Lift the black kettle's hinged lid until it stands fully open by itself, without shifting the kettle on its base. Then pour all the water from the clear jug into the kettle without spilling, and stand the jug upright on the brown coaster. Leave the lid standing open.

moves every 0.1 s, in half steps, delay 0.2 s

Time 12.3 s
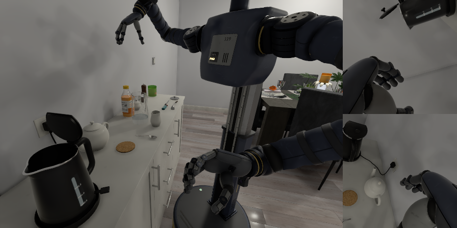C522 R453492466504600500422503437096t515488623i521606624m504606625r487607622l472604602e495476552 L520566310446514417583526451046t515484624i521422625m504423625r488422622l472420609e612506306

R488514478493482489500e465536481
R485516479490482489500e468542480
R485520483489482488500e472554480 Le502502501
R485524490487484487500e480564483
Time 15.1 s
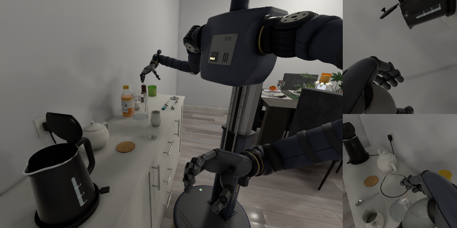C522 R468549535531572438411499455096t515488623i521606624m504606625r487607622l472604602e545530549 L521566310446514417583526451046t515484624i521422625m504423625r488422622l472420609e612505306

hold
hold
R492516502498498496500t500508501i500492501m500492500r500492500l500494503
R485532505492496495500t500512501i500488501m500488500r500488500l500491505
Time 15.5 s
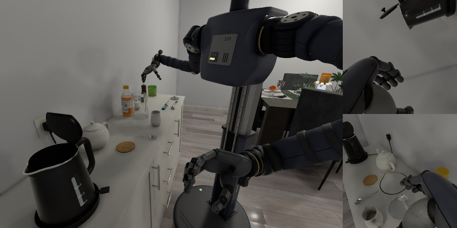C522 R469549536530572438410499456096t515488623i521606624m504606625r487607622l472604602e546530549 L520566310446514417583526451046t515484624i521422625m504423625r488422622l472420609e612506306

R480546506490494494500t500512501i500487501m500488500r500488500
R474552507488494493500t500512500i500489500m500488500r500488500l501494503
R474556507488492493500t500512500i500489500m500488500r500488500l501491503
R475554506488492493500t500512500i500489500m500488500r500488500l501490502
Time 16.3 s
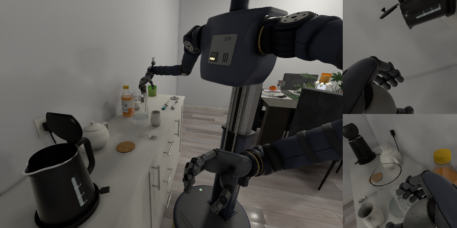C522 R461568538543557430415501448049t515515624i521578626m504579625r488579622l473583609e529532548 L521566310446514417583526451046t515484624i521422625m504423625r488422622l472420609e612506306

R480550502492494495500t500502500i500497500m500498500
R485542498493496496500t501513498i500491499m500494500
R493532493495498497500t500498500i500499500m500498500
R499524490i500501500
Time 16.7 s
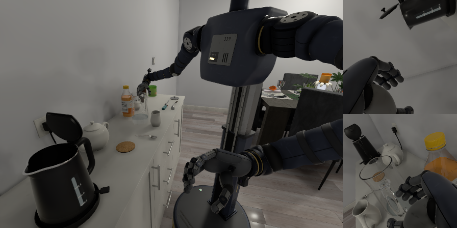C522 R456579539549549428418500443041t515520624i521575625m504577625r488576622l473578609e511533544 L520566310446514417583525451046t515484624i521422625m504423625r488422622l472420609e612506306

R503520488t499491501
R505520484500500500500i500502500
R506518483
R506516483
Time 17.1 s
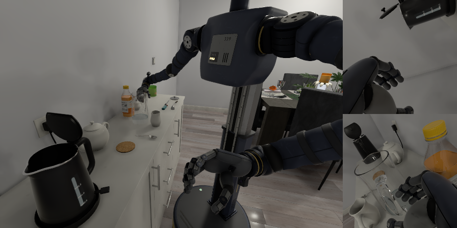C522 R456585537550547428418500443041t515519624i521575625m504575625r488576622l473578609e505534541 L520566310446514417583526451046t515484624i521422625m504423625r488422622l472420609e612506306

R505516484
R507514485
R505508492
hold
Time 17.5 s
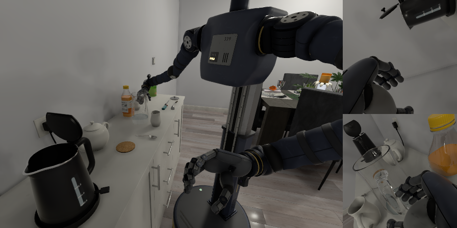C522 R457588533550547428418500443041t515518624i521575625m504575625r488576622l473578609e507537540 L520566310446514417583526451046t515484624i521422625m504423625r488422622l472420609e612506306

hold
Rt500505500i500495500m500495500r500495500l500495500
hold
Rt500505500i500495500m500495500r500495500l500495500
Rt500504500i500495500m500495500r500495500l500495500
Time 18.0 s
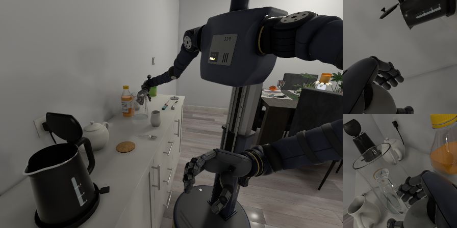C522 R458589532550547427418500443037t515521624i521573625m504573625r488573622l473575609e509538539 L520566310446514417583526451046t515484624i521422625m504423625r488422622l472420609e612506306

Rt500504500i500495500m500495500r500495500l500495500
Rt500504500i500495500m500495500r500495500l500495500
Rt500504500i500495500m500501500r500495500l500495500
R500500500t500504500i500495500m500501500r500495500l500495500
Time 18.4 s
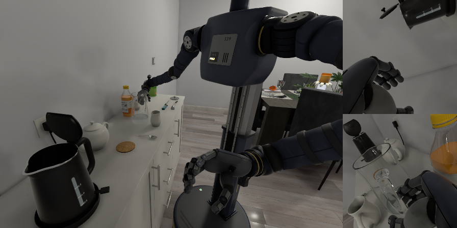C522 R458589532550547427418500443026t515526624i521566625m504568626r488567622l472569609e509538539 L520566310446514417583526451046t515484624i521422625m504423625r488422622l472420609e612506306

Rt500504500i500495500r500499500l500495500
Rt500504500i500495500l500495500
Rt500504500i500495500r500500499l500495500
Rt500504500i500495500l500495500
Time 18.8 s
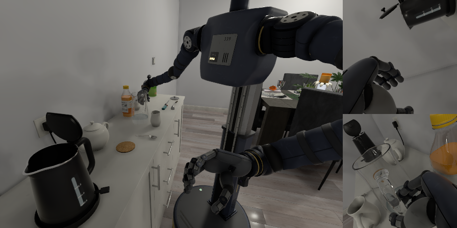C522 R457589532550547427418500443019t515530624i521560625m504568626r487565622l472563609e509538539 L520566310446514417583526451046t515484624i521422625m504423625r488422622l472420609e612506306

Rt500504500i500494500l500495500
Rt500504500i500500499l500495500
Rt500506498i500495498m500497499l500501500
Rt502519493i499488495m500494498r500498499
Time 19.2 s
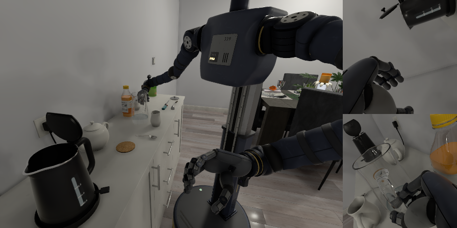C522 R457589532550547427418500443013t515534625i521557627m504568626r487565622l472557609e509538539 L520566310446514417583526451046t515484624i521422625m504423625r488422622l472420609e612506306

Rt503530485i499482492m500491496r500496499
Rt504532484i498481491m500491496r501495499
R503498507m500490497l500499500
R508496517500504500500i495484493r501494498
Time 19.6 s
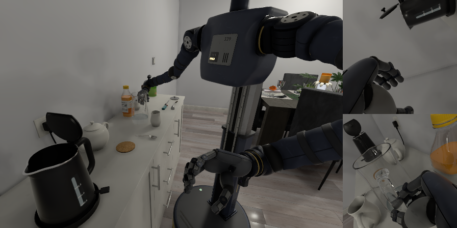C522 R458589532550547428418500443008t515537624i523554625m504566625r487566621l472558609e509538539 L521566310446514417583526451046t515484624i521422625m504423625r488422622l472420609e612506306

R516494527500508500500
R527494533498514499500r500493498
R535498534499518497500
R540500530499522497500
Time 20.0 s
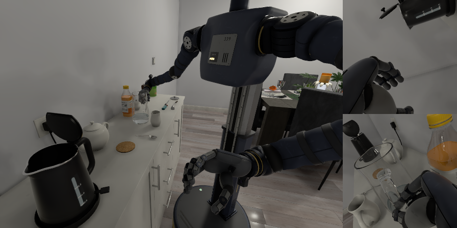C522 R460588536547548426416499446006t512538623i517554624m504565625r487568622l472557609e511537541 L520566310446514417583526451046t515484624i521422625m504423625r488422622l472420609e612506306

R545502523498528499500t509530485m501493497e587508512
R549500516498532499500
R551500508499532497500
R548500502499532497500
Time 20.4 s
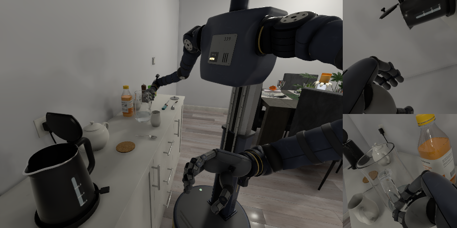C522 R468588541533548418407499462006t513537623i517554624m504564625r487568621l472557609e525538543 L520566310446514417583526451046t515484624i521422625m504423625r488422622l472420609e612506306

R545500495497534498500
R543500492497534498500
R540500485497534498500
R536500480497534498500
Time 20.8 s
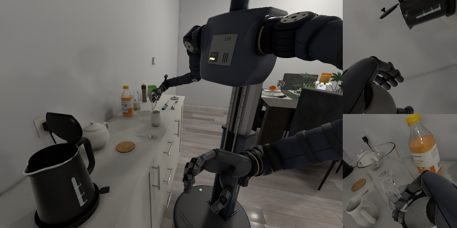C522 R477588541512548413401499486006t513537623i517554625m505564624r487568621l472557609e547541540 L520566310446514417583526451046t515484624i521422625m504423625r488422622l472420609e612506306

R534500476497532498500
R530500474497532498500
R527500472497534498500
R522500469497532498500t509530485i503482492m499495498
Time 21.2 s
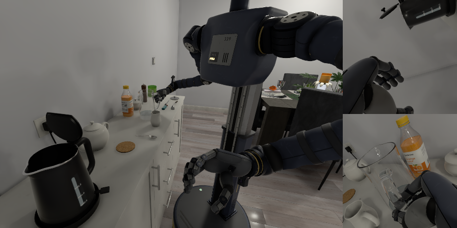C522 R483588537490548413401499511006t513537623i517554625m505564624r486567621l472557609e566544529 L520566310446514417583526451046t515484624i521422625m504423625r488422622l472420609e612506306

R517500468497530498500
R513502472497526501500e546496449
R509502475497522501500e538488465
R507504478496518500500e530488474
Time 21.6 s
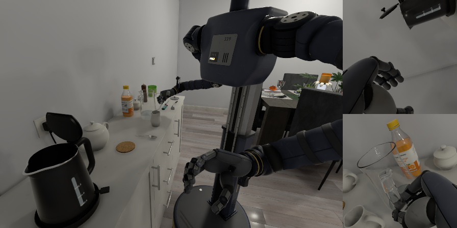C522 R487588531470548418406499534006t513537623i516553624m504564624r486567621l472557609e580545515 L520566310446514417583526451046t515484624i521422625m504423625r488422622l472420609e612506306

R503504483497514498500e522490480
R503504488497510498500e516490489
R502504489e510492495
R500504493496502500500e504498500
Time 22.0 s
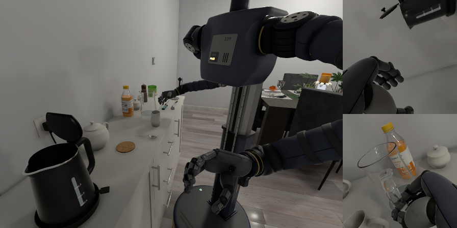C522 R488588528460548422411499545006t514537623i517553624m503563624r487567621l472557609e587542509 L521566310446514417583526451046t515484624i521422625m504423625r488422622l472420609e612506306

Re502500501
hold
hold
Rt503516494i502490496m500498500r500496499
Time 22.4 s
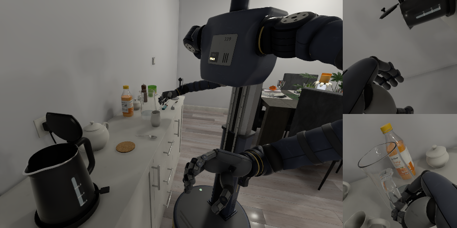C522 R488588527458547423412499547005t515537623i517553624m503563624r487567621l472557609e588542508 L521566310446514417583526451046t515484624i521422625m504423625r488422622l472420609e612506306

Rt500501500i500499500m500499500r500499500
Rt500499500i499501500m500502500r500502500l500502500
Rt500498500i499503500m500503500r500503500l500503500
Rt500497500i499504500m500504500r500505500l500505500
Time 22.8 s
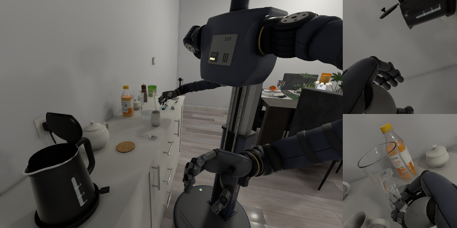C522 R488588527458547423412499547008t514535624i517554625m503563624r487567621l472557609e588541508 L521566310446514417583526451046t515484624i521422625m504423625r488422622l472420609e612506306

Rt501491500i500513500m500508500r500507500l501509500
Rt501486500i502519500m500513501r501510501l500512501
R500500500i502515500m500509501r501509500l499514500
Ri503508501m500503501r501503500l500510500
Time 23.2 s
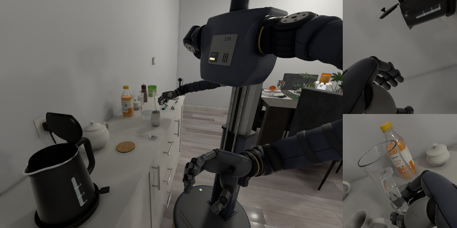C522 R488589527458547422412500547022t515530624i516563625m503570624r487574621l472565609e588542508 L521566310446514417583526451046t515484624i521422625m504423625r488422622l472420609e612506306

Rt500497500i503502500m501497500r500498500
R503496507i502500500r500495500
R510486518e507478523
R510486530498494499500t500491500i501508500m500508500r500506500l500508500e502470546
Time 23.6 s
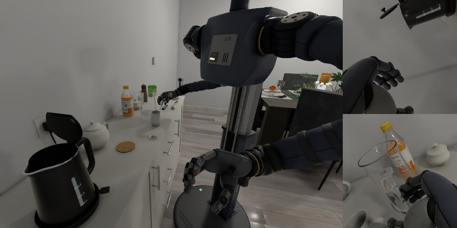C522 R488589527459546422412500547039t515520624i520574625m504575625r487578621l472577610e588542508 L521566310446514417583526451046t515484624i521422625m504423625r488422622l472420609e612506306

R507496538493486500500t500483500i501517500m500517500r500515500l501513499e481480557
R499504539489478503500t500476500i500522500m500524500r500519500l500518496e457498561
R489508540486474503500t501480500i500520500m500523500r500524500l500516494
R471504539486474503500t500484499m500516500r500517500l500512495
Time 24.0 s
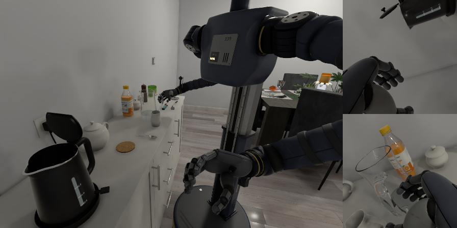C522 R490587533464544418409501540062t515508624i521586625m504586625r487587622l473587609e587537517 L521566310446514417583526451046t515484624i521422625m504423625r488422622l472420609e612506306

R451494538489478503500t500491499i500505500l500507497
R433488531493482500500i500504499
R426484524496488500500l500502499
R426484517496490500500
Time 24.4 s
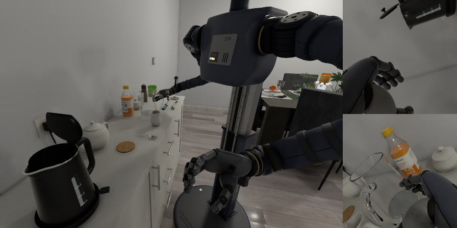C522 R483586541479535409403502523096t515488623i521603625m504606625r487607622l472602603e572540530 L520566310446514417583526451046t515484624i521422625m504423625r488422622l472420609e612506306

R432490511494488501500
R441500503492482502500
R455510496489476503500
R468514492487474501500
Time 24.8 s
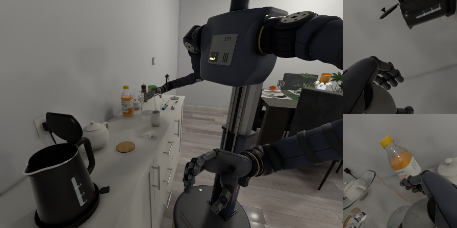C522 R468584545488531406401502514096t515488623i521604625m504606625r487607622l472604603e554541539 L521566310446514417583526451046t515484624i521422625m504423625r488422622l472420609e612506306

R476514490487476501500
R482512491492480502500
R489508495494486501500
R495504497497492501500
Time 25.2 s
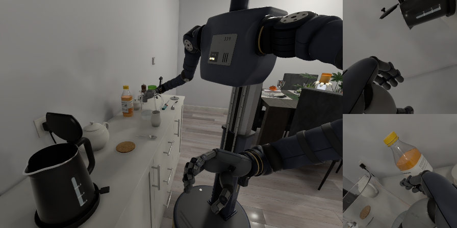C522 R461586543505521402400501495096t515488623i521604625m504606625r487607622l472604602e532541541 L520566310446514417583526451046t515484624i521422625m504423625r488422622l472420609e612506306

hold
R500500500500498500500
hold
R500500500500500500500
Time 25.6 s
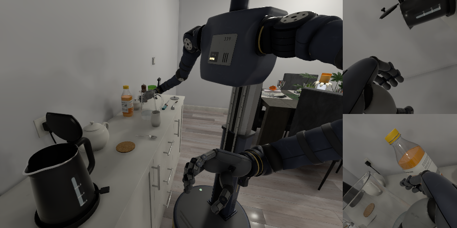C522 R461587542510519402401500490096t515488623i521604625m504606625r487607622l472604602e522541541 L520566310446514417583526451046t515484624i521422625m504423625r488422622l472420609e612506306

hold
Ri500502499
Rt500496499i500506498m500502499
Rt500488495i500515493m500510495r500505497l499503498
Rt500482489i500521487m500516490r500514492l499507495
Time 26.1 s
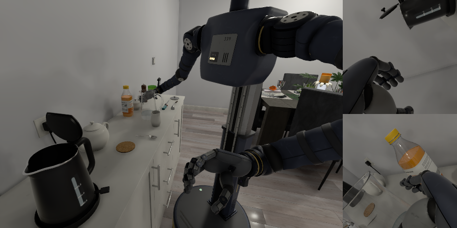C522 R460587542510519402401500490096t515488623i521604625m504606625r487607622l472604602e522541541 L520566310446514417583526451046t515484624i521422625m504423625r488422622l472420609e612506306

Rt501482487i500519486m500516488r500517489l498515488
Rt500487489i500512489m500515488r500517487l498517485
Rt499493493i500507493m500510492
Rt497497497r500507494
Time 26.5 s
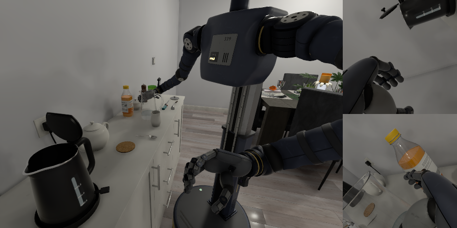C522 R460587542510519402401500490096t515470613i521623614m504621616r487619615l472610599e522541541 L520566310446514417583526451046t515484624i521422625m504423625r488422622l472420609e612506306

Rl499504495
R499502497t501500500i500499501m500499501r500499500
R504506486t502503502i500497502m500498501r500498501
R508512476t502503503i500495504m500495504r500496504l501500500
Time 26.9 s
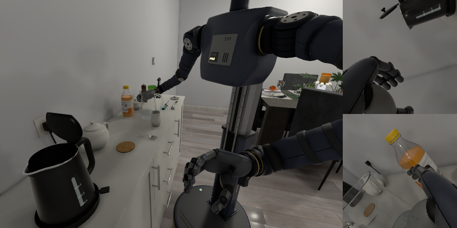C522 R461587542510519402401500490096t513464607i521629607m504630609r487630605l470621589e522541541 L521566310446514417583526451046t515484624i521422625m504423625r488422622l472420609e612506306

R510512473t500504503i500499501m500499500r500496504
R508510472t500507504i500496502m500497501r500494505l501498503
R505508473t500502501i500496503m500496503r500496503
R503508473t500503503i500496504m500496504r500495504l501495504
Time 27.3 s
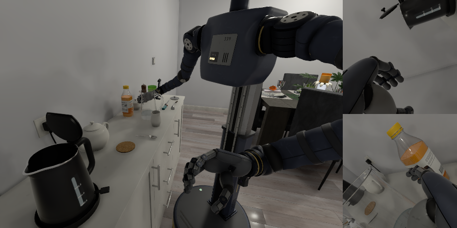C522 R462589538510519402401500489096t515467610i521626610m504627611r487627608l471621589e527543539 L520566310446514417583526451046t515484624i521422625m504423625r488422622l472420609e612506306

R501506475m500497504r500496503e521504497
R502506478t500506505i500496504m500496504r500495504l500497503e518504497
R502504478t500507505i500494505m500495504r500495503e518506494
R500504477t500505503i500493505m500494504r500495503l500497503
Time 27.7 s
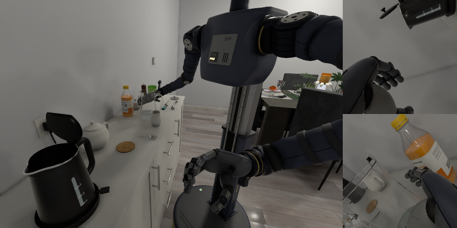C522 R462591532510519402401500490096t515471613i521622614m504623614r487621613l472616593e532545537 L520566310446514417583526451046t515484624i521422625m504423625r488422622l472420609e612506306

R502504478t500504502i500493503m500494503r500496502l500496503
R503504480t500500499i500496502m500495503l500497503
R500502488t500501500r500499501
Rt500502501
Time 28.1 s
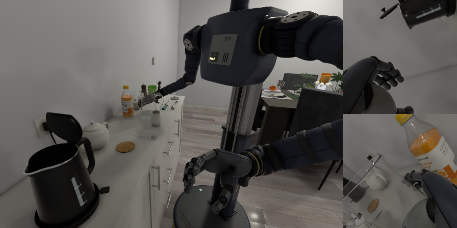C522 R463592527510519402401500490096t515478618i521615619m504617619r487615617l472613596e536547536 L521566310446514417583526451046t515484624i521422625m504423625r488422622l472420609e612506306

Rt500503501i500497501m500499500
Rt500511504i500492503m500496501r500494504l500494504
Rt500503502i500495503m500496503r500495503l500491506
Ri500502500r500495503
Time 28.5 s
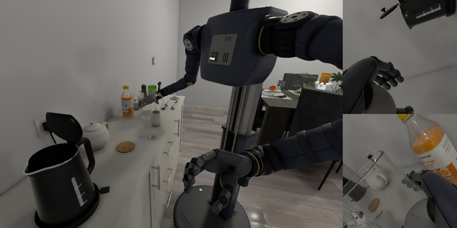C522 R463592526510519402401500490096t515480618i521613620m504613621r488614618l472611597e537547535 L520566310446514417583526451046t515484624i521422625m504423625r488422622l472420609e612506306

Rt500499501i500503499m500497503r500498500l500498501
Rt500497499m500495502l500502499
Rm500494501
Rm500499500r500501500
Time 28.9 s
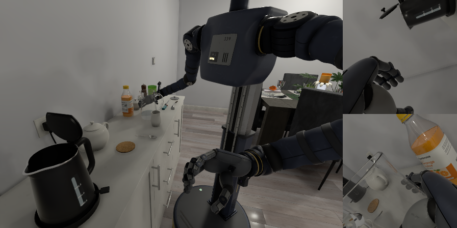C522 R462592526510519402401500490096t515483621i521612621m504609624r488609621l472605602e536547535 L520566310446514417583525451046t515484624i521422625m504423625r488422622l472420609e612506306

Rt500515504i500490503m500496500r500499500l500498501
Rt500529506i500483505m500492501r500497501l500497502
Rt501538504i500479505m500489501r500495501
R503498499m500488501
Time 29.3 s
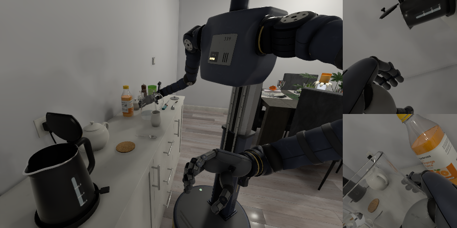C522 R462592526510519402401500490096t515484621i521611622m504607625r488610620l472606601e536547535 L520566310446514417583526451046t515484624i521422625m504423625r488422622l472420609e612506306

R501486498r500495502l501496502
R500468500m500487502
R500450500
R503442499t505533503i500484504r501493502l501498501
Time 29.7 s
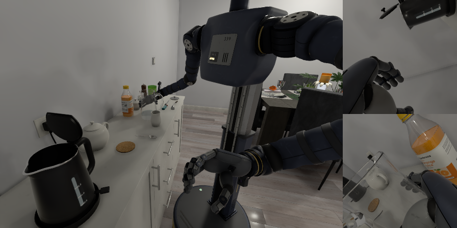C522 R463592526510519402401500489096t514489622i520606623m504607625r487609620l471606601e537547536 L520566310446514417583525451046t515484624i521422625m504423625r488422622l472420609e612506306

R503446499
R500460500
R500480500
R500492500t505532502i500482504l500497502
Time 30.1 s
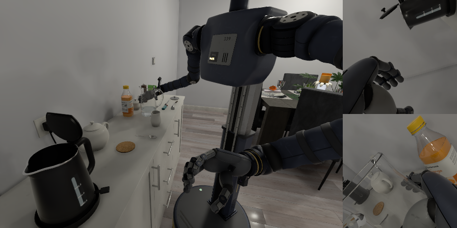C522 R463582526510519402401500490096t513489623i520607622m503607625r487610620l471607601e543544538 L520566310446514417583526451046t515484624i521422625m504423625r488422622l472420609e612506306

hold
hold
R492490486502500501500
R483484471504500500500t503530502i501480505m501485501r501492502l500496502
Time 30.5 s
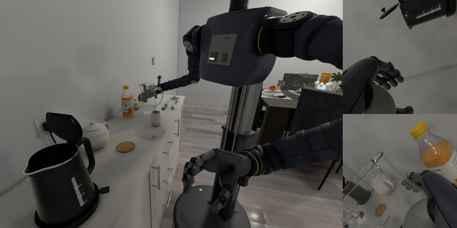C522 R463580526510519402401500490096t514490623i520608622m503608625r487610620l471607601e544544538 L520566310446514417583525451046t515484624i521422625m504423625r488422622l472420609e612506306

R471478451507500500500e506498501
R463474439509500501500e505498503
R457468426511500502500e502500501
R455466413512500500500e498502499
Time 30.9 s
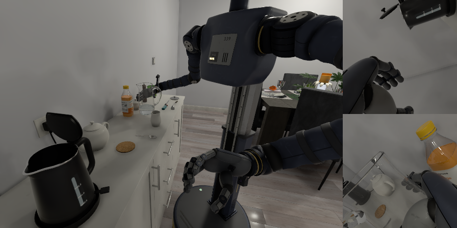C522 R459578520510522403401500490096t515490623i519608622m503608625r486610620l471606601e545544538 L520566310446514417583525451046t515484624i521422625m504423625r488422622l472420609e612506306

R464462402512502500500t502530502r502492502l501497502e503500499
R478460399509502501500e507498500
R496460396504502500500e513498499
R508462397503502499500t501529502l500496502e514498500
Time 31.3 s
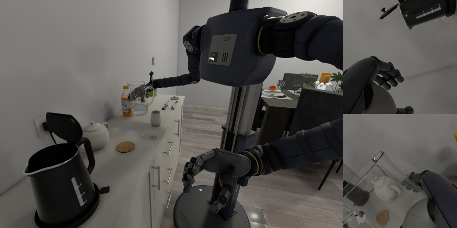C522 R449572502510530405401501489096t515490623i519609622m503608625r486610620l471606601e545544537 L520566310446514417583525451046t515484624i521422625m504423625r488422622l472420609e612506306

R515462396501502498500e513496501
R517462397499502497500e507492507
R520462397e498488511
R518464396501502498500e485486517
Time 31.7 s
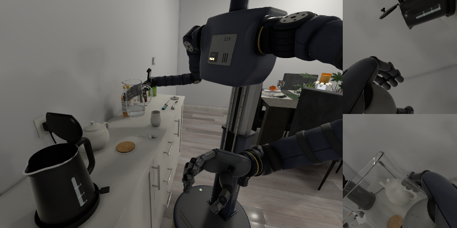C522 R449565479510532406401501490096t514490623i520608622m503608625r487610620l471607601e548544537 L520566310446514417583525451046t515484624i521422625m504423625r488422622l472420609e612506306

R518464396501504498500e469482523
R517464397
R520462397e449500506
R520460397498502499500e468542464
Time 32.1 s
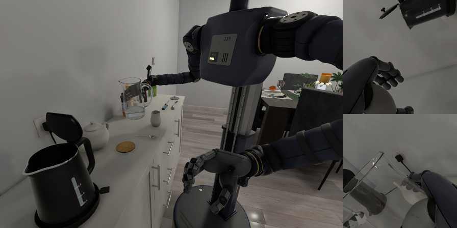C522 R453559456509532406400503492096t514490623i520608622m503608625r487611620l471607601e544542540 L520566310446514417583525451046t515484624i521422625m504423625r488422622l472420609e612506306

R519460398e490576418
R517460397501504498500t502528502e498588390
R518460396500504496500e496582377
R518462396499506494500
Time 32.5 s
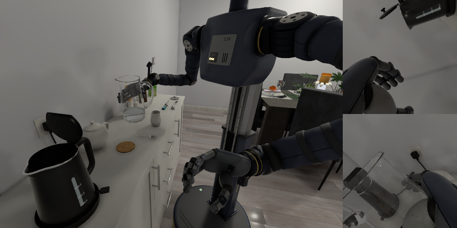C522 R457552434509531405400504492096t514490623i520608622m503608625r487611620l471607601e538550533 L520566310446514417583525451046t515484624i521422625m504423625r488422622l472420609e612506306

R519462398498508492500e490554376
R520462400499510487500e474536394
R520462400496512483500e466524403
R520464400496514481500e464518400
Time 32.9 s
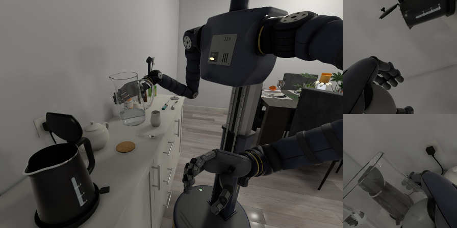C522 R460545411505530405400509497096t514490623i520608622m503608625r487611620l471607600e537565505 L520566310446514417583526451046t515484624i521422625m504423625r488422622l472420609e612506306

R521466402495518478500t503527502r501491503l500495503e464510400
R521466407494520475500e463502401
R520468411494520472500e459494406
R518472415494520472500r501490503e455488410
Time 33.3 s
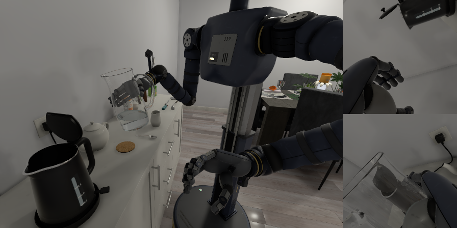C522 R464538389498527404403523508096t513490623i520609622m503609625r487611620l471607600e530569483 L520566310446514417583525451046t515484624i521422625m504423625r488422622l472420609e612506306

R512478416493520474500e450482414
R506486412491520473500e447476419
R498498405489520472500e443468425
R491510400488518474500e444462432 L502498501
